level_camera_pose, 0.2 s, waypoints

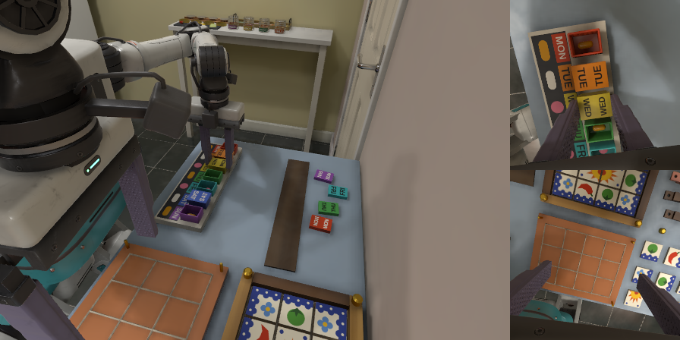R -135 280 168, 0 100 0, -14 0 -99, 128. L -83 463 622, 1 100 0, 97 -1 -25, 46. Base. Camera 504, 2 62 78, 100 -3 0
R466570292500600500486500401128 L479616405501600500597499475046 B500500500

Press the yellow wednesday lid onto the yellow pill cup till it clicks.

L479620405500600500597500475036
